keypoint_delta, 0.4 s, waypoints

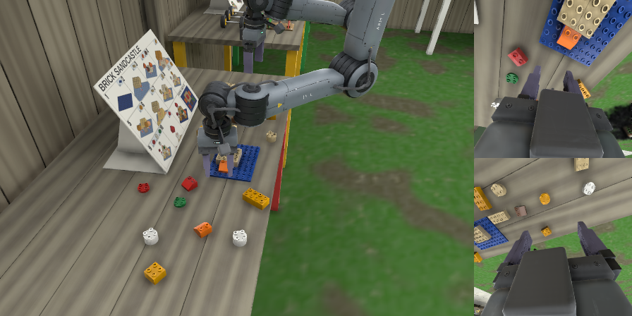R 56 491 1140, 0 100 0, 37 0 93, 94. L -48 603 714, 0 100 0, 100 0 4, 48. Base. Camera 660, 0 62 79, 100 0 0

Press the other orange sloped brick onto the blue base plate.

R500500499 L473501381491499530510499466 B500500500
